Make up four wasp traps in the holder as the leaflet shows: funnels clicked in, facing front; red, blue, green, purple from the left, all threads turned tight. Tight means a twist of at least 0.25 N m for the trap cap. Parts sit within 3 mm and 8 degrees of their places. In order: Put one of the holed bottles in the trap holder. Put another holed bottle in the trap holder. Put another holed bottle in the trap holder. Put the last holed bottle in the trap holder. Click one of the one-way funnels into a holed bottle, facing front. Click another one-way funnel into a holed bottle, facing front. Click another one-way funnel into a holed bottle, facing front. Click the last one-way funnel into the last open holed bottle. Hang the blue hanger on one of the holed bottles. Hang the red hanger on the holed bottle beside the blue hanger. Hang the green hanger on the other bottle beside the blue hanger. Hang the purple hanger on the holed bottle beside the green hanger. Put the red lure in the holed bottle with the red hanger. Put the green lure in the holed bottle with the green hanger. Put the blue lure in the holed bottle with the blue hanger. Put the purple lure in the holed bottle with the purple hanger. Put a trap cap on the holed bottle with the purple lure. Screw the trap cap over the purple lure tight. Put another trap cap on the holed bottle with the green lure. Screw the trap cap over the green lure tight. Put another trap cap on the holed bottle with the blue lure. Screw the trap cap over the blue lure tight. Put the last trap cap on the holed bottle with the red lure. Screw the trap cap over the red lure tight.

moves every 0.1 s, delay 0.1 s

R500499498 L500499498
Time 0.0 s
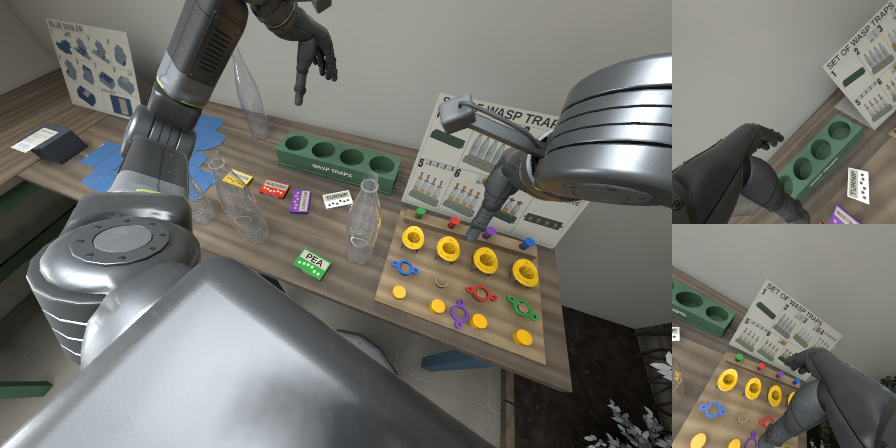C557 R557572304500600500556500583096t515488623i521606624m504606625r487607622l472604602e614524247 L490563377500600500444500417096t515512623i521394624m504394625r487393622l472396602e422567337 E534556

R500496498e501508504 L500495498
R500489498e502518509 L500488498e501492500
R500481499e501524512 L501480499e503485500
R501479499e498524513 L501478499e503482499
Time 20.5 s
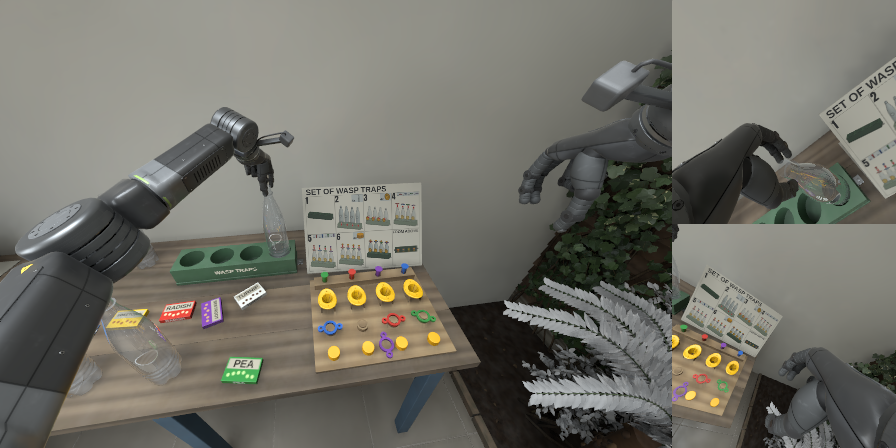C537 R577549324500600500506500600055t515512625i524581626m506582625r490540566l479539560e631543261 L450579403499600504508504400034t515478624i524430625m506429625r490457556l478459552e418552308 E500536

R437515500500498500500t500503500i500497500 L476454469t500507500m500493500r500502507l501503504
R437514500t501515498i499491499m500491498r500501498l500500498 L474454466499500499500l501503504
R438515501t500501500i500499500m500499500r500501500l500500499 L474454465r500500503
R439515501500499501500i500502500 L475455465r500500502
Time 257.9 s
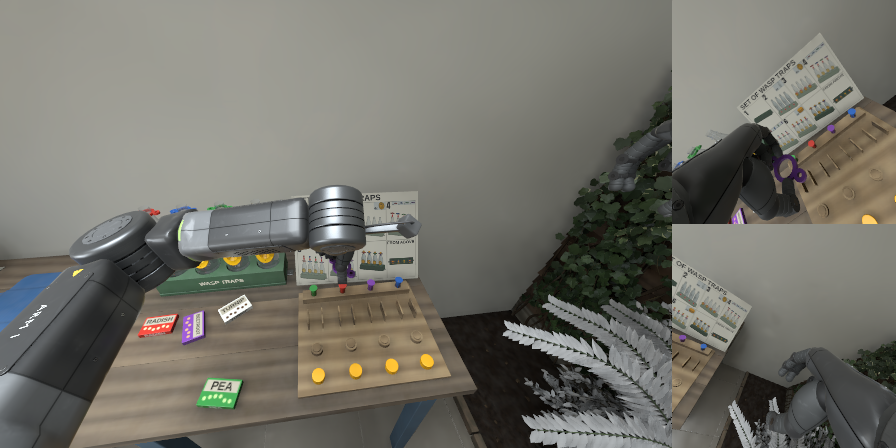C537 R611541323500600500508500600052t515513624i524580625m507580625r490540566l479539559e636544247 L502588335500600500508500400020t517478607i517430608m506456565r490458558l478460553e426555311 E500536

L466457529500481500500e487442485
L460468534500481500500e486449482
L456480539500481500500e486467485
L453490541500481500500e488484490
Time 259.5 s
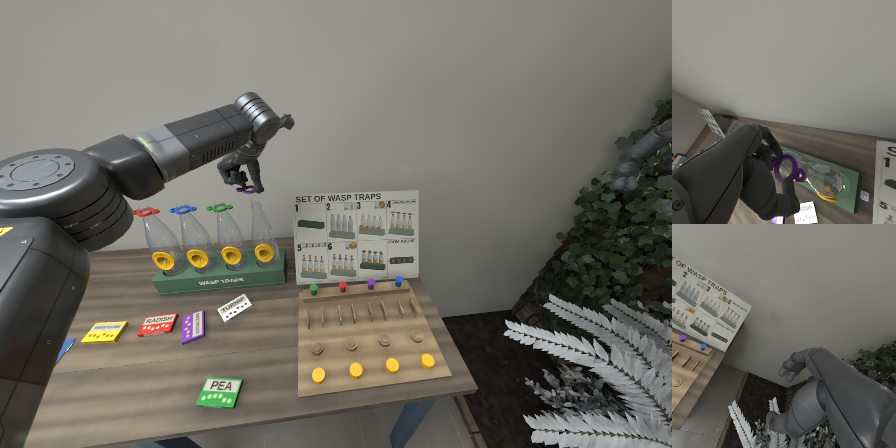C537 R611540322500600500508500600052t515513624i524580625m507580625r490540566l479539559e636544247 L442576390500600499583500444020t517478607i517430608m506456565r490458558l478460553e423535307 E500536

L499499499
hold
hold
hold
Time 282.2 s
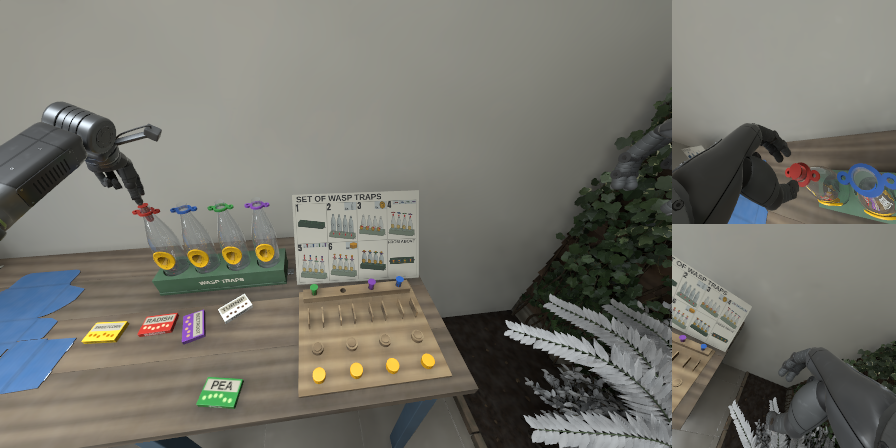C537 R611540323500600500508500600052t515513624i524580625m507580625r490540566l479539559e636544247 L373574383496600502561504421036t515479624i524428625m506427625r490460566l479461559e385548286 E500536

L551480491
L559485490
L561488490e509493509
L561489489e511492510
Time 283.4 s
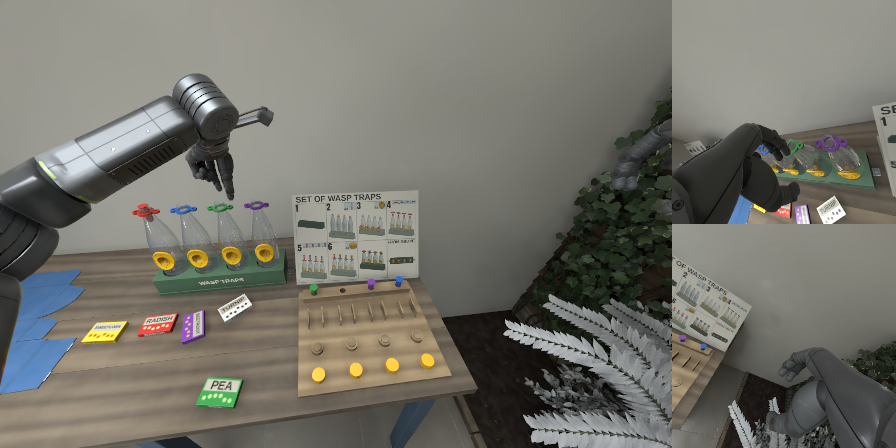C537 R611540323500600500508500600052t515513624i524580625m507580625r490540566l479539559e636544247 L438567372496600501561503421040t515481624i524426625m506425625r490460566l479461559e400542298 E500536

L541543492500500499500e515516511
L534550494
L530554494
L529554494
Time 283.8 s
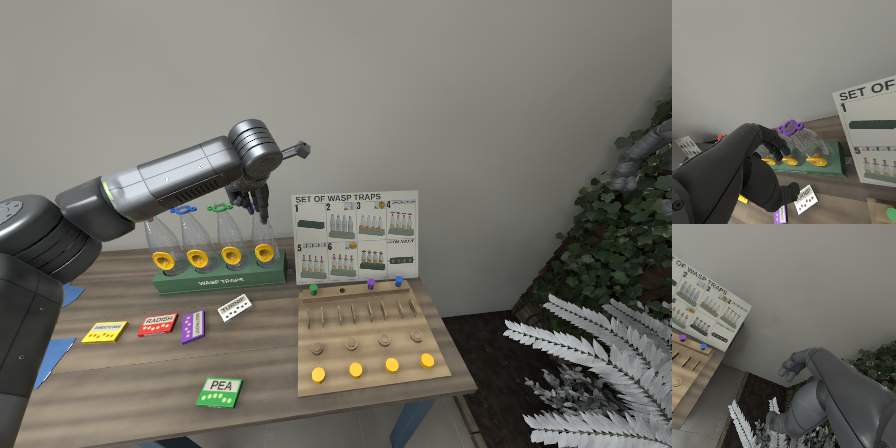C537 R611540323500600500508500600052t515513624i524580625m507580625r490540566l479539559e636544247 L454584370497600501561502421040t515481624i524426625m506425625r490460566l479461559e407548303 E500536

L529555494500501499500
L529555495e517526507
L528555494500500499500e520526507
L528555494e521525506
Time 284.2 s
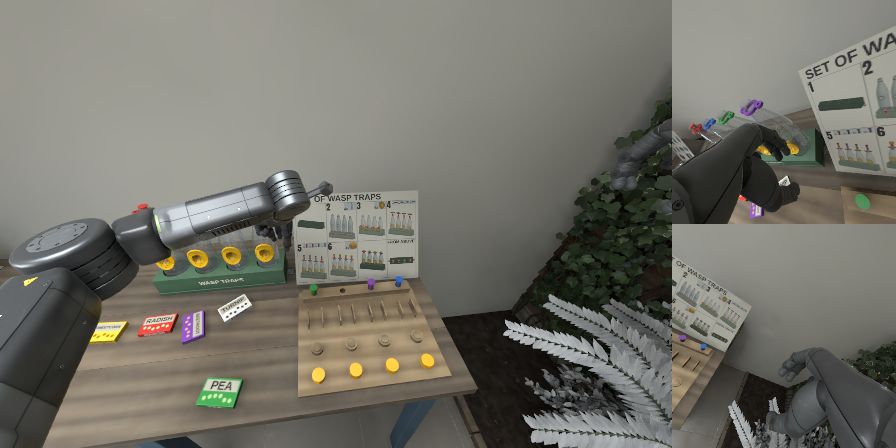C537 R611540323500600500508500600052t515513624i524580625m507580625r490540566l479539559e636544247 L466605368498600500560502420040t515481624i524426625m506425625r490460566l479461559e413559306 E500536

L528555494500500499500
L528554495500500499500
L528554494
L524547495
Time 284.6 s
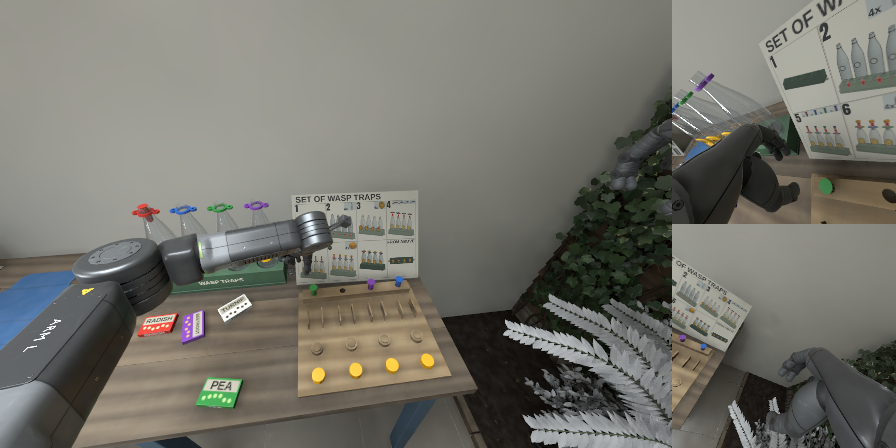C537 R611540323500600500508500600052t515513624i524580625m507580625r490540566l479539559e636544247 L477626366499600500561501421040t515481624i524426625m506425625r490460566l479461559e421569308 E500536

L518534496500500499500
L509517498
L503507498
hold
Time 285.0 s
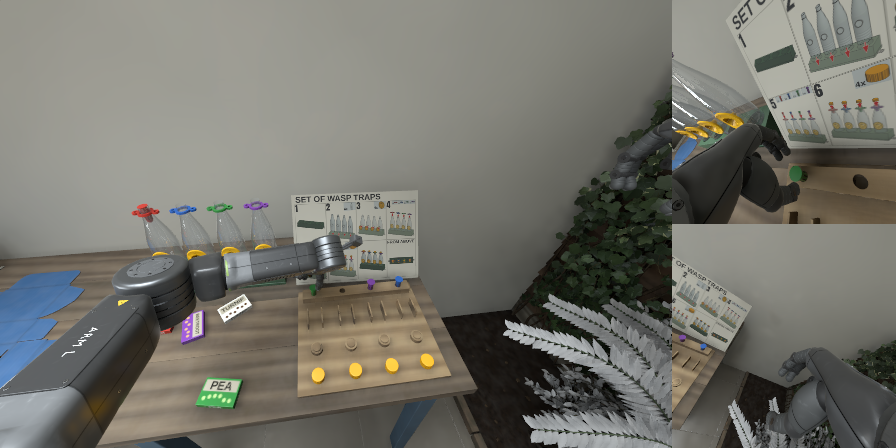C537 R611540323500600500508500600052t515513624i524580625m507580625r490540566l479539559e636544247 L483638365500600500561500421040t515481624i524426625m506425625r490460566l479461559e429578308 E500536

hold
hold
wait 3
L498498499
hold
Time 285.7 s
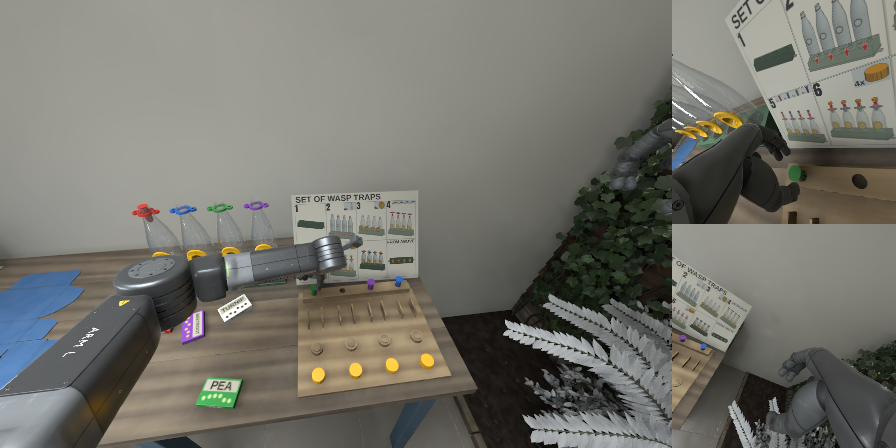C537 R611540323500600500508500600052t515513624i524580625m507580625r490540566l479539559e636544247 L483638365500600500561500421040t515481624i524426625m506425625r490460566l479461559e429578308 E500536

hold
hold
L499507499e502500500
L499515499
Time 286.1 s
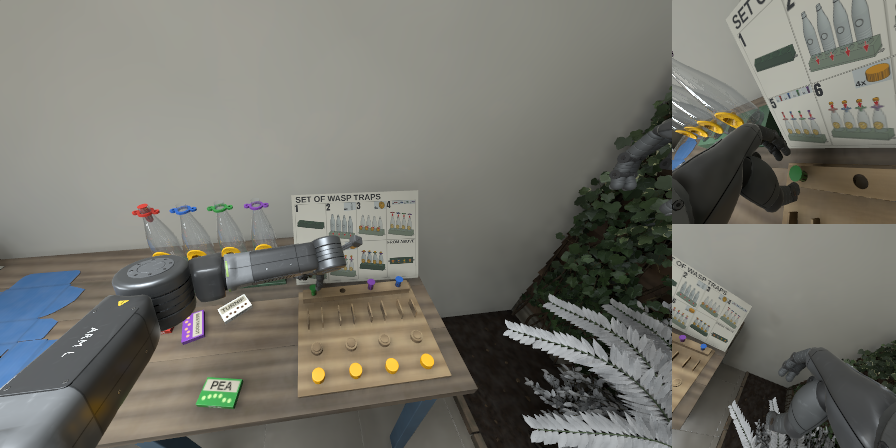C537 R611540323500600500508500600052t515513624i524580625m507580625r490540566l479539559e636544247 L483638365500600500561500421040t515481624i524426625m506425625r490460566l479461559e429578308 E500536

L499521498
L499520498
L498513498
hold
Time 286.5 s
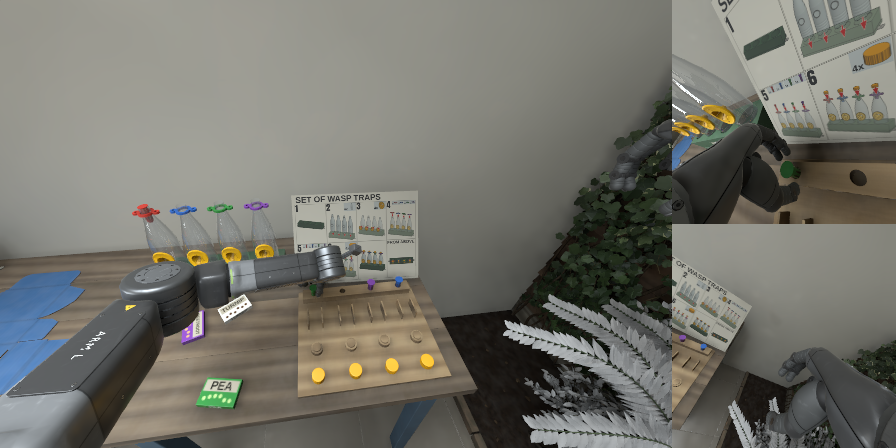C537 R611540323500600500508500600052t515513624i524580625m507580625r490540566l479539559e636544247 L483646365500600500561500421040t515481624i524426625m506425625r490460566l479461559e430581308 E500536

hold
Lt500497500i500502500m500503500
Lt500491500i500507500m500509500
Lt500488500i500511500m500512500
Lt500489500i500511500m500511500
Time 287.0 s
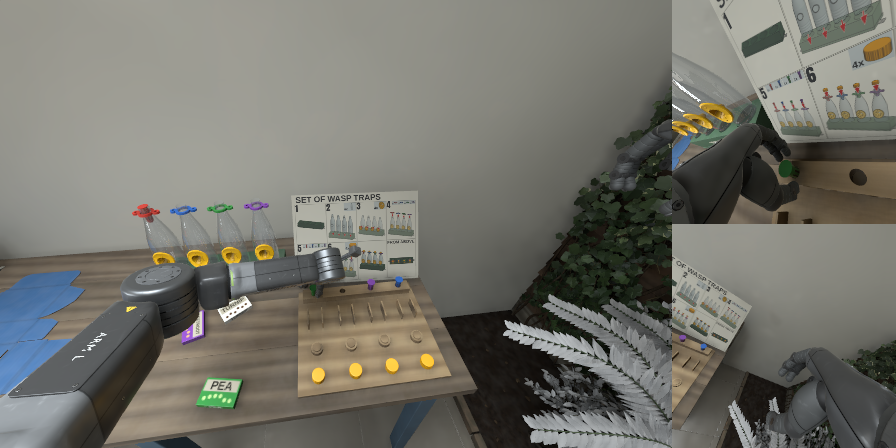C537 R611540323500600500508500600052t515513624i524580625m507580625r490540566l479539559e636544247 L483647365500600500561500421033t515477624i524429625m506429625r490460566l479461559e430581308 E500536

Lt500499500i500501500m500502499
Lt500494498i499502499m500503498r500500498l500500499
Lt500498500i500503500m500502500r500499500l500500501
Lt500499500i500501500m500501500r500499500l501500500
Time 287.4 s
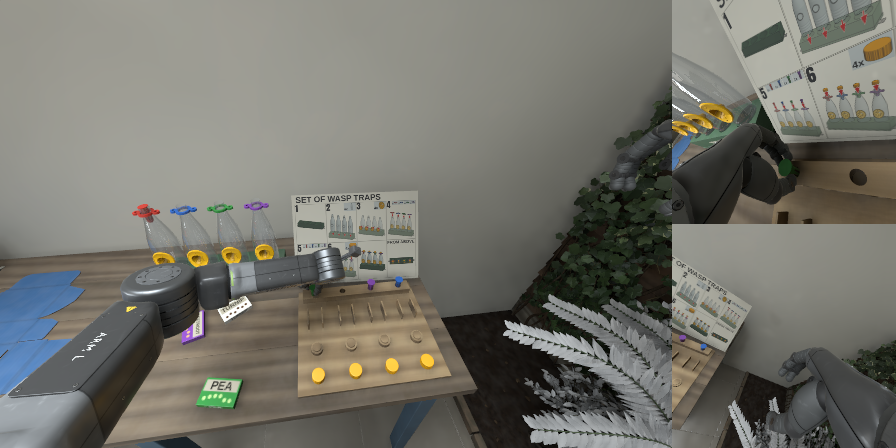C537 R611540323500600500508500600052t515513624i524580625m507580625r490540566l479539559e636544247 L483647365500600500561500421017t515469624i524436625m506438624r490460566l478461559e430581308 E500536

Lt500497500i500502500m500502500r500500499l501500499
Lt501492497i499503498m500503498r500500497l501500497
Lt501491497i499505498m500505498
Li499505499m500504499r500500497l501500497
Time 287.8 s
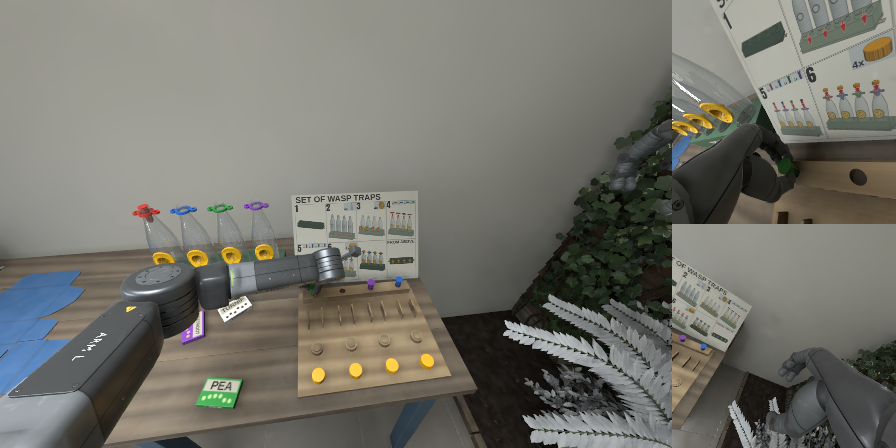C537 R611540323500600500508500600052t515513624i524580625m507580625r490540566l479539559e636544247 L483647365500600500561500421011t515466624i524439625m506441624r490460564l479461558e430581308 E500536

Lr500500497
Ll500500498
Lr500500497l500500498
Lt501492498i500505499l500500498
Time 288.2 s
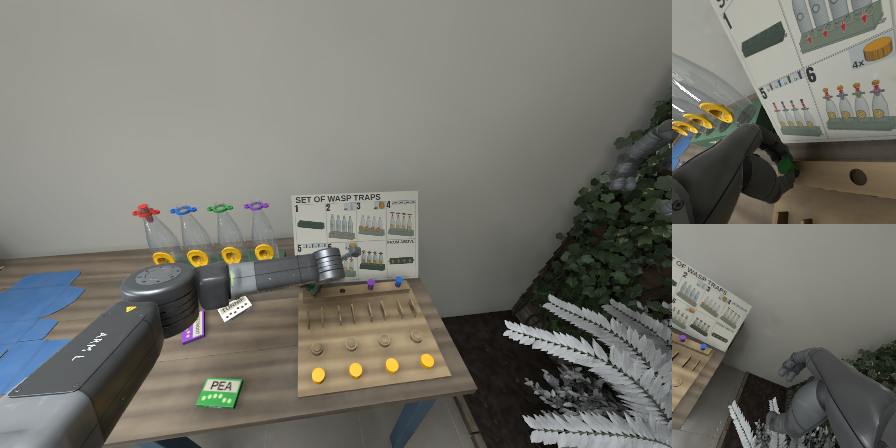C537 R611540323500600500508500600052t515513624i524580625m507580625r490540566l479539559e636544247 L483647365500600500561500421010t515465623i523439625m506442624r490460560l479461555e430581308 E500536

L499493499
L500482499r500499498l500499498
L499469499
L497459500e492479504
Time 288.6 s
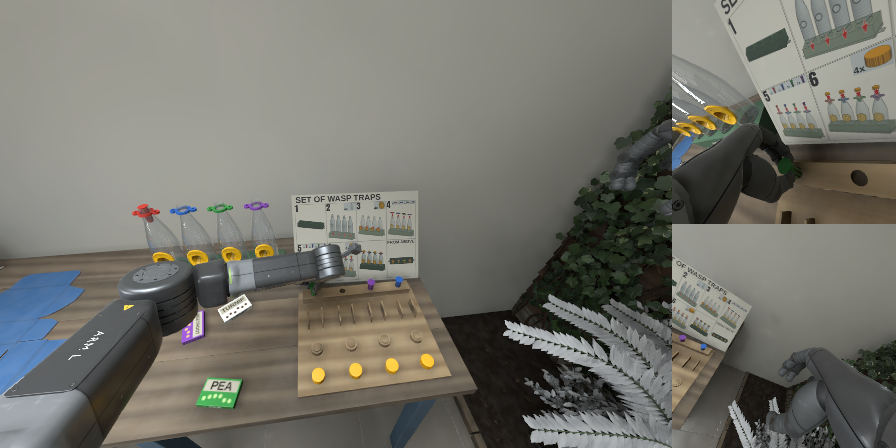C537 R611540323500600500508500600052t515513624i524580625m507580625r490540566l479539559e636544247 L483643365500600500561500421009t515465623i524440625m506442624r490459558l479460552e429580308 E500536

L493451501t501491498i499505499m500504499r499499499l500499499e489474504
L487445504e486471503
L482443505e483470501
L479441506i499506498r500499499l500499500e483469500
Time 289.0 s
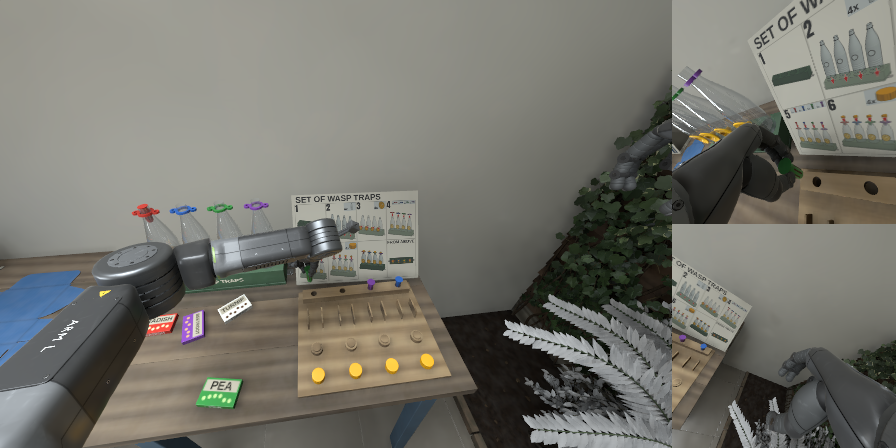C537 R611540323500600500508500600052t515513624i524580625m507580625r490540566l479539559e636544247 L480624366500600500561500421009t515465624i524440625m506442625r490458557l478459551e426571309 E500536

L479441506t501493498i499505498m500503499e485469499
L480441506t501495499i499504499m500502500r500499500
L481441506t501496499i499503499m500501500r500500501l501500501
L479440506t500497499r500500502l501501502
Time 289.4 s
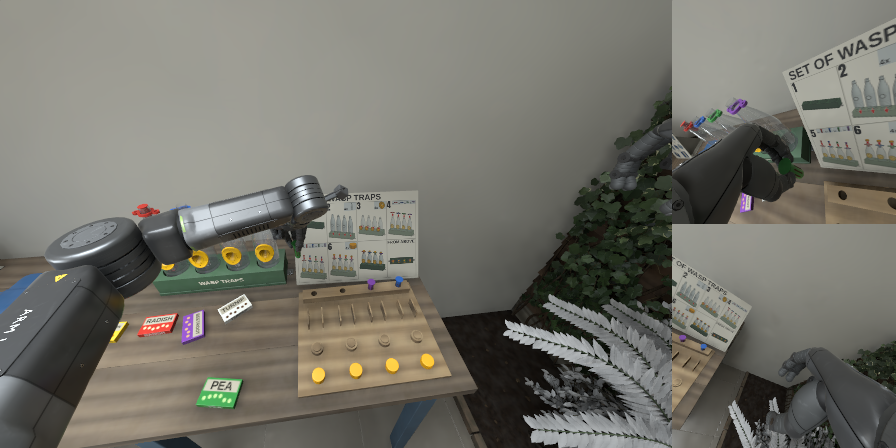C537 R611540323500600500508500600052t515513624i524580625m507580625r490540566l479539559e636544247 L473602368500600500561500421010t515466624i524440625m506442625r490457556l478458551e420560309 E500536

L479441506t500498499i499502499r500501503l501501503
L479441506r500501503l500501503e493470495
L478441506i500501500r500501503e494467494
L477442506t501493498i500503499m500502499
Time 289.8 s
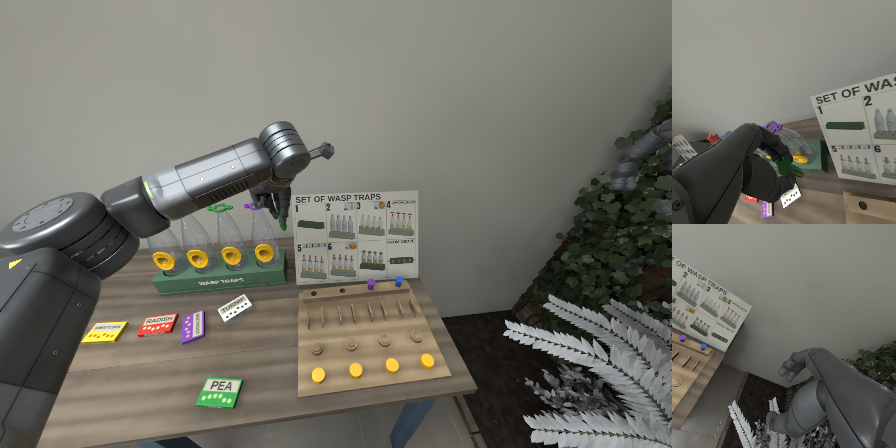C537 R611540323500600500508500600052t515513624i524580625m507580625r490540566l479539559e636544247 L465580371500600500561500421011t515467624i523440625m506442625r490459560l478459554e416549307 E500536

L470449509t501489497i499505499m500504498r500500499l501500499
L460461513t501493498i499504499m500502499r500499497l501499498
L449477517
L443491518r500499498l500499498
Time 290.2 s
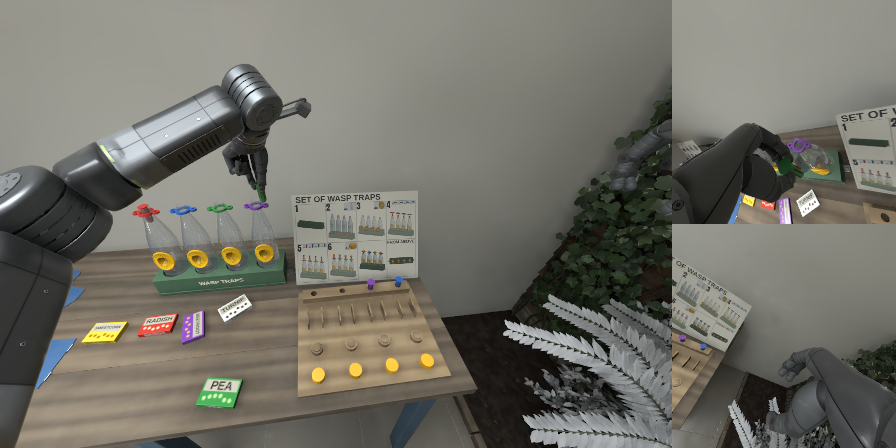C537 R611540323500600500508500600052t515513624i524580625m507580625r490540566l479539559e636544247 L453563376500600500561500421010t515466624i524440625m507443625r490458559l479459553e413539305 E500536

L440502519t501494499l500500499
L441508519e479506490
L442512519e481505490
L443514519501500500500t501495499
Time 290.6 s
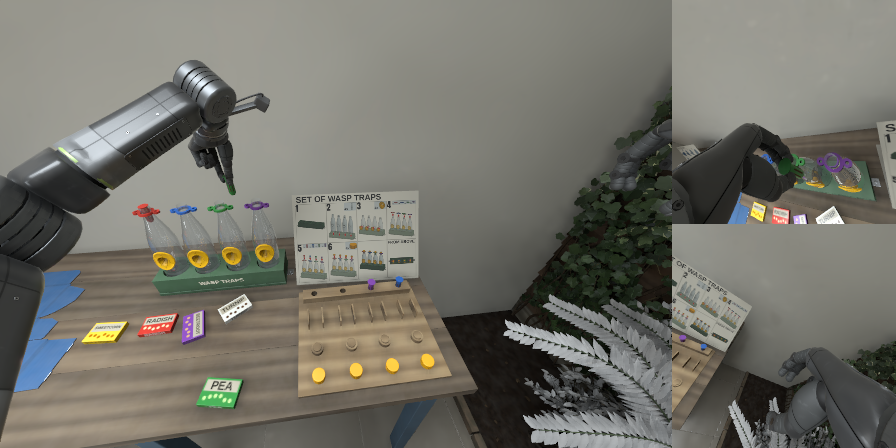C537 R611540323500600500508500600052t515513624i524580625m507580625r490540566l479539559e636544247 L431563383500600500561500421010t515466624i524440625m506443625r490458558l478459552e406541301 E500536

L451513516t501497499i500503499m500501499r500500501l500501501
L465510511m500501500l500501502
L480505505t500497499i500502499r500501502
L491502501r500501502l501500502
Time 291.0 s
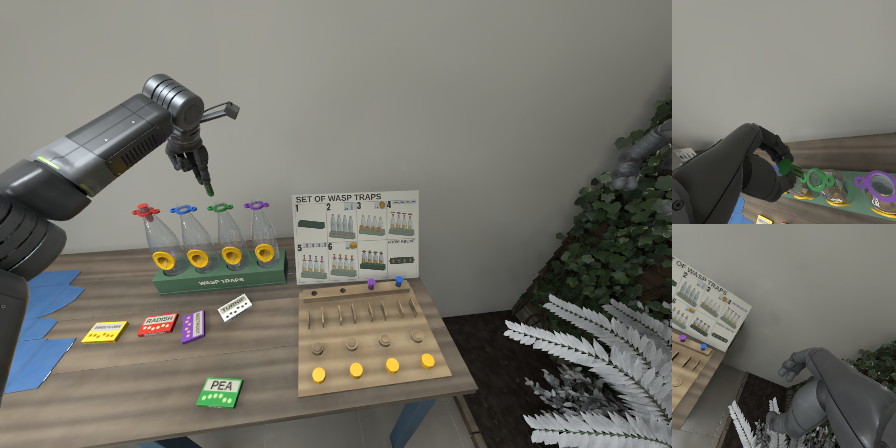C537 R611540323500600500508500600052t515513624i524580625m507580625r490540566l479539559e636544247 L415568389500600500561500421010t516467624i524440625m507442625r490458559l478460553e401543299 E500536

hold
Lt500496499
Lt501495499i499503500m500502499
Lt501494499r500500499l500500499
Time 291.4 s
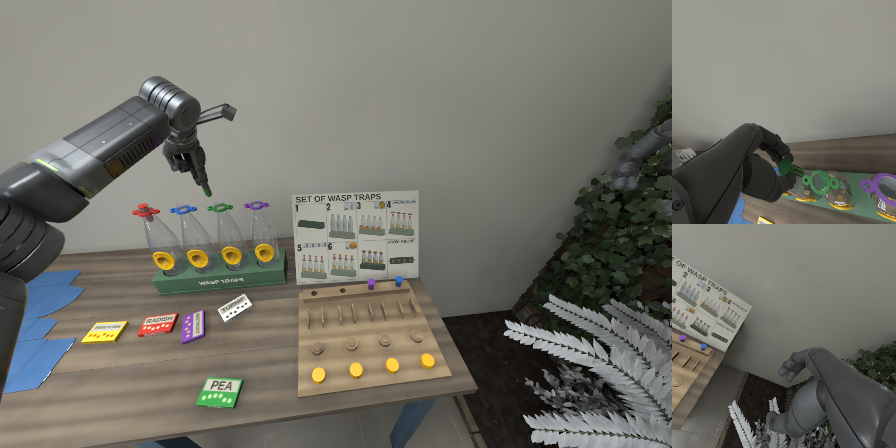C537 R611540323500600500508500600052t515513624i524580625m507580625r490540566l479539559e636544247 L413568389500600500561501421010t515466624i524440625m507442625r490459560l479460555e401543299 E500536

hold
Lt500496499
Lt500498499m499501499
Li500502499r500500501l500500501
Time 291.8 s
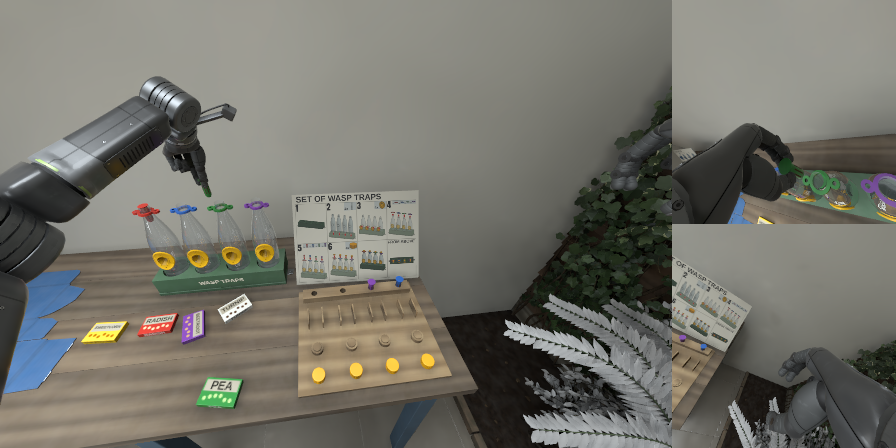C537 R611540323500600500508500600052t515513624i524580625m507580625r490540566l479539559e636544247 L413568389500600500561501421010t516466624i524439626m507443625r490459560l479460554e401543299 E500536

Lt500498499r500500502l500501502
L501499499t500498500m500500501
L503500498t500495499i499503499m501500500
L504501498501500501500t501493498m500501499l501500500
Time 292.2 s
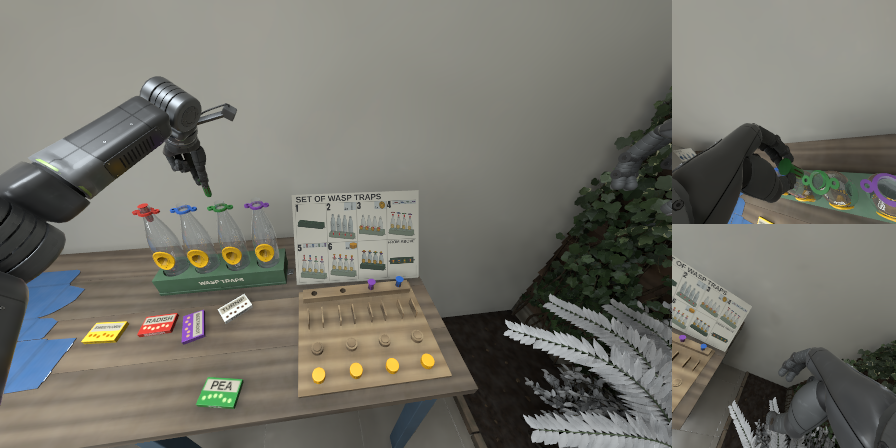C537 R611540323500600500508500600052t515513624i524580625m507580625r490540566l479539559e636544247 L414568389500600500561501421011t515467624i524440625m506442625r490459561l478461556e401543299 E500536

L505502498501500502500t501495498r500500499l501499499
L505502498501500502500t501497499
L506501498500500502500t501495499m500502500
L505501498501500502500t501492498i499505499m500503499r499499498l500500498
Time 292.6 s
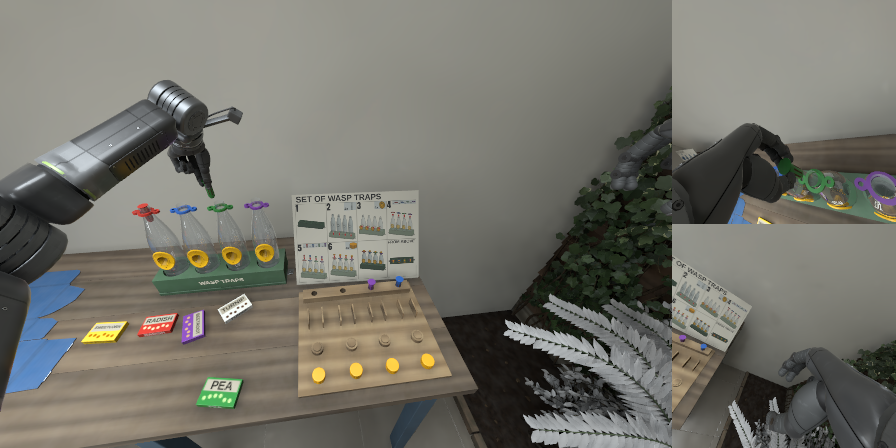C537 R611540323500600500508500600052t515513624i524580625m507580625r490540566l479539559e636544247 L416569389497600501561503421010t515466624i524440625m506442624r490459561l479460555e401544299 E500536

L505501498501500502500t501491498r499500497
L505502497501500502500r500499497l500500498
L505502497500500502500t500494498l500499498
L505503497500500502500t500496499i500504499m500501500r500499499l500499499
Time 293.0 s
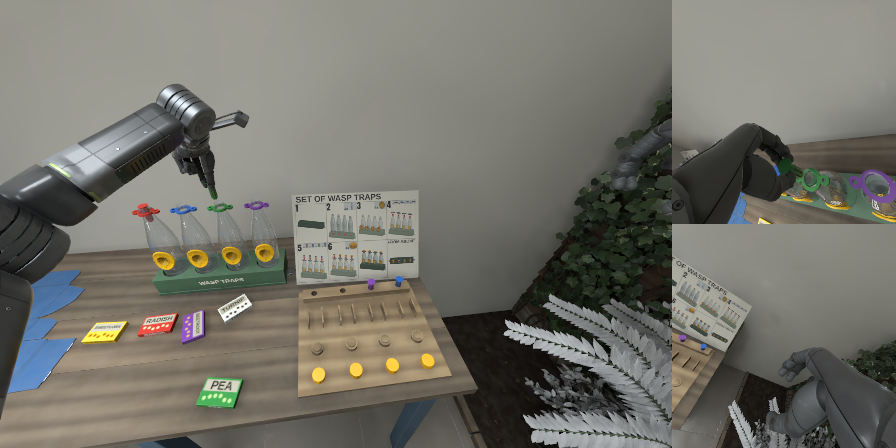C537 R611540323500600500508500600052t515513624i524580625m507580625r490540566l479539559e636544247 L418570389495600502561505421009t515465624i524440626m506443624r490458558l479460553e401544299 E500536

L503503498t500497499i500503499r500500501l500500501
L502504498501500501500t500497499
L500505499t500498500m501500500r500501503l501501502
L499506499l501501502
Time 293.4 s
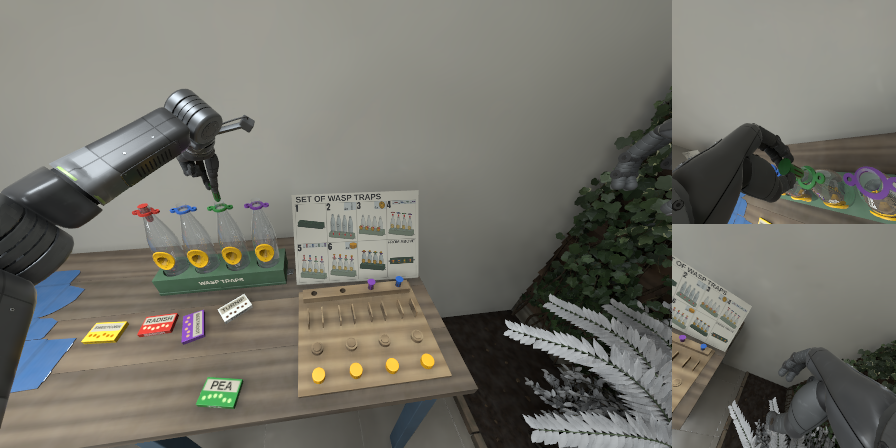C537 R611540323500600500508500600052t515513624i524580625m507580625r490540566l479539559e636544247 L420572388493600503561507421010t515467624i524440626m506443625r490458559l478459553e402545299 E500536

L498505499t501498500i499501500r500501503l501501503
L499505498
L499505498r500500502l500500502
L499506499t500499499i500502499
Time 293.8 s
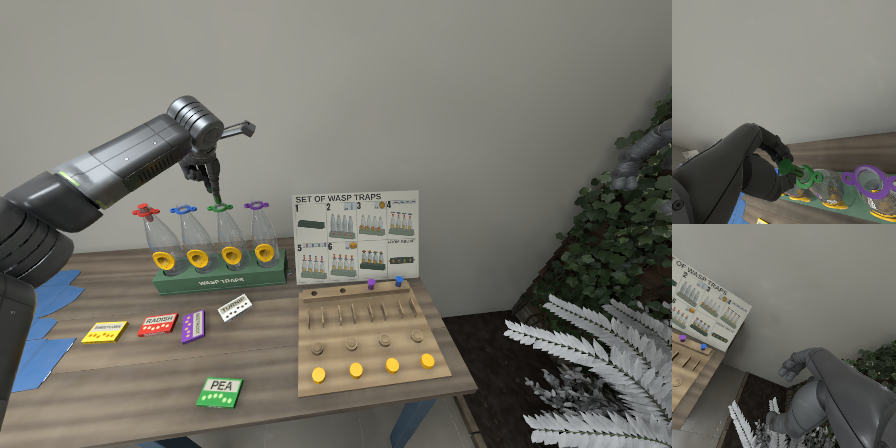C537 R611540323500600500508500600052t515513624i524580625m507580625r490540566l479539559e636544247 L420574388493600503561507421011t515467625i524439626m507442625r490459562l479461556e401546299 E500536

L499506499r500500501l500500501
L499506499r500501501
L499505499t500497500m499501500
L499505499t501492498i499503499m499502499r500500499l500500499
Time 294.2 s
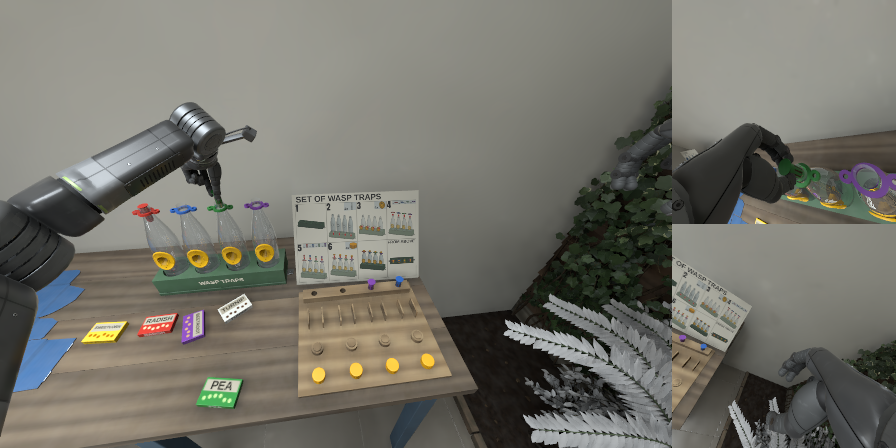C537 R611540323500600500508500600052t515513624i524580625m507580625r490540566l479539559e636544247 L420577388493600503561507421011t515468624i524440625m507442625r490459563l479461557e401548299 E500536

L499505499t501490498i499504499m499503499r500500497l500500498
L499505498t501493498m500502499
L499505498t501495499i500504499r500500497l501499498
L499504498t500497499i500503499m500501499r500499498
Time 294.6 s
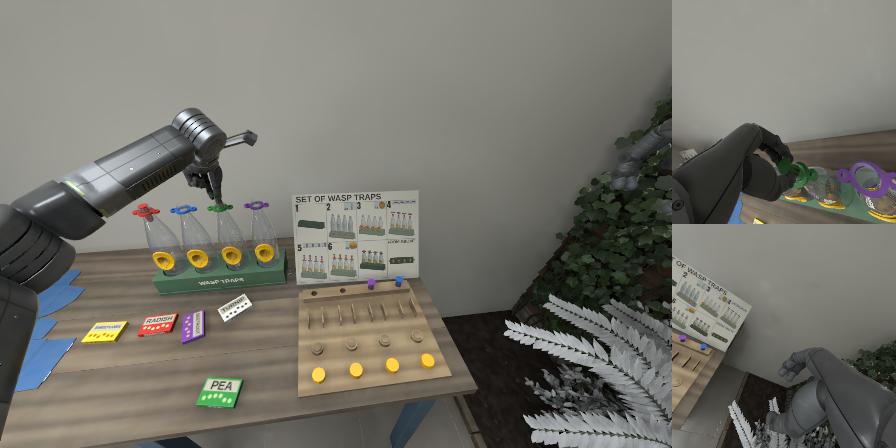C537 R611540323500600500508500600052t515513624i524580625m507580625r490540566l479539559e636544247 L420579388493600503561507421009t515466624i524440626m506443625r490460561l478461555e400549299 E500536

L499502499t500498499l500499499
Lr499499501
Lm501500500r499500502l500501501
Lt501494499m500501500
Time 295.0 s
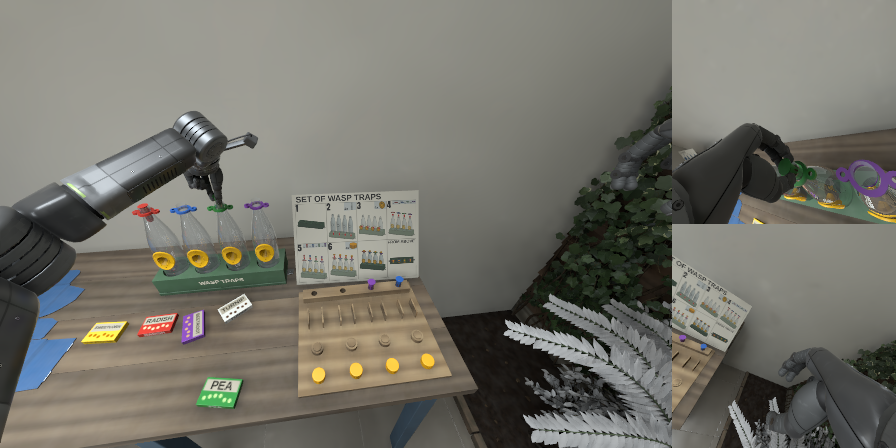C537 R611540323500600500508500600052t515513624i524580625m507580625r490540566l479539559e636544247 L420580388493600503561507421010t515467624i524440625m506443624r490459560l478459554e400549299 E500536

Li499503499r500500499l501500500
Lt500498500i500501500r500500499l500499499
L499500499t500501500i500499500m500500499
Lt500502500m500499500
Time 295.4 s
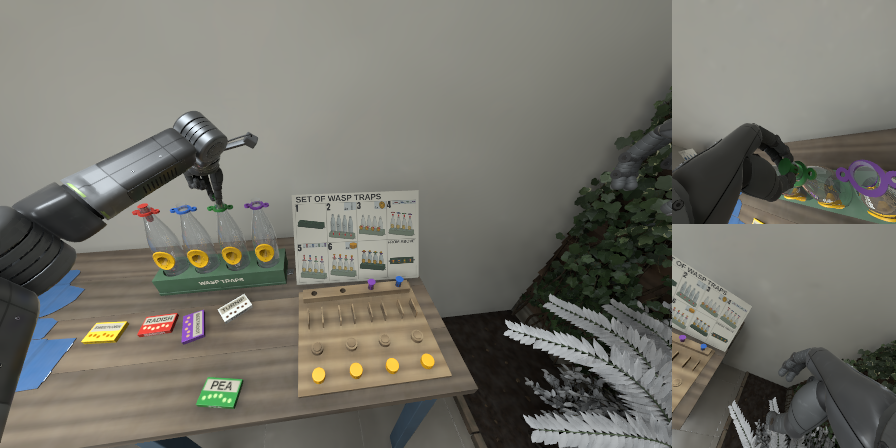C537 R611540323500600500508500600052t515513624i524580625m507580625r490540566l479539559e636544247 L420580388493600503561507421011t515467624i524439626m506442625r490459560l478459554e400549299 E500536

Lt500503500i500498500m500498500
Lt500503500i500497500m500497500
Lt500506500i500494500m500492500r500500501l500501501
Lt500508500i500492500m500489501r500500502l501501503
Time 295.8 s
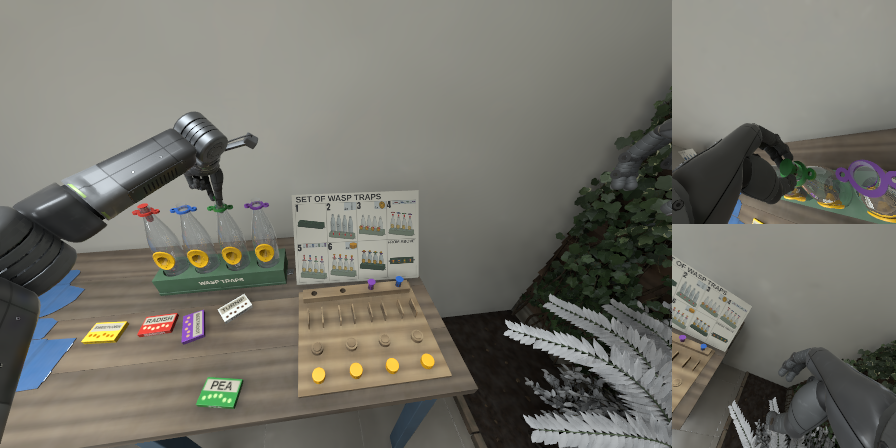C537 R611540323500600500508500600052t515513624i524580625m507580625r490540566l479539559e636544247 L420581388493600503561507421017t515470624i524437625m506440625r490459560l478459554e400550299 E500536

Lr500501503l501502503
Lr500501503l501501503
Lr500501503
Lr500500502l500500502
Lr500500502
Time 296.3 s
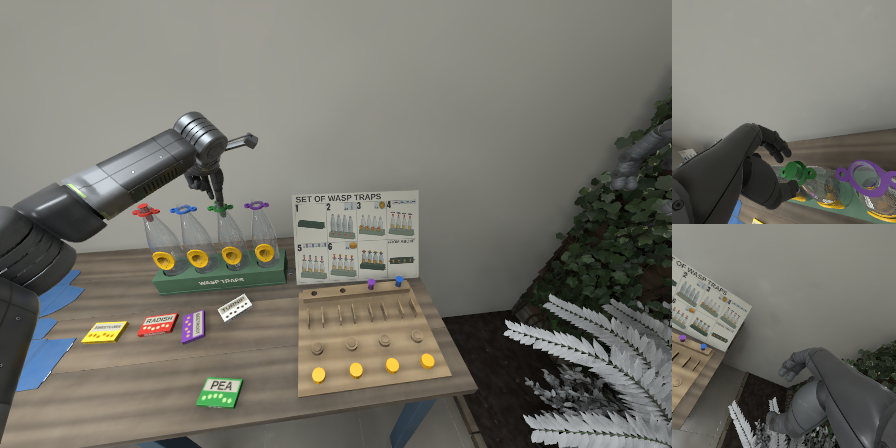C537 R611540323500600500508500600052t515513624i524580625m507580625r490540566l479539559e636544247 L420581388493600503561507421033t515477624i524429625m506430626r490460565l479461558e400550299 E500536

hold
hold
L499500498
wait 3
L499492499
